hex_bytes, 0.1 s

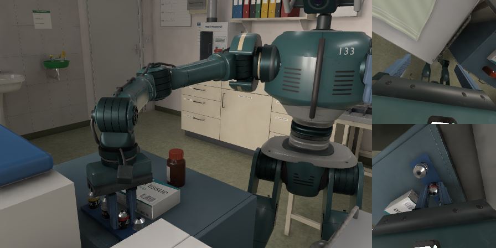R -121 352 516, 0 100 -1, -85 0 -52, 23. L 341 97 449, 0 100 0, -92 0 38, 110. Base. Camera 381, 0 30 96, 100 0 0

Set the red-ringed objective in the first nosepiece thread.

7F28007797F980C7E3D59800800800800800800000800800800
